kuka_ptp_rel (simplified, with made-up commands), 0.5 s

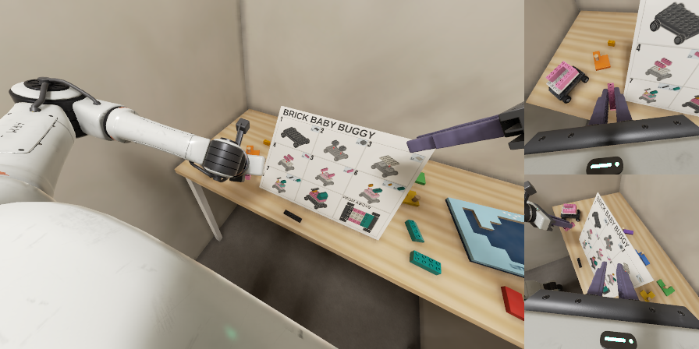R joints 103 53 -84 105 -77 64 -1, 527 -119 323, 37 52 -77, 82 -58 0, 23. L joints 88 56 -106 132 -143 84 102, 483 257 119, 62 19 -76, 30 -95 1, 14. Torso joints 369. Base. Head 27 48. Camera 140 36 536, 60 30 -74, 45 -89 0

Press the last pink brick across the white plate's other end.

R: PTP_REL {A1 -0.23, A2 0.08, A3 -0.14, A4 0.16, A5 -0.20, A6 -0.28, A7 -0.01}
L: PTP_REL {A1 0.10, A2 7.00, A3 1.84, A4 -6.83, A5 3.64, A6 3.74, A7 4.68}
L: GRIP(0.0)
SET_torso({t1 2.4})
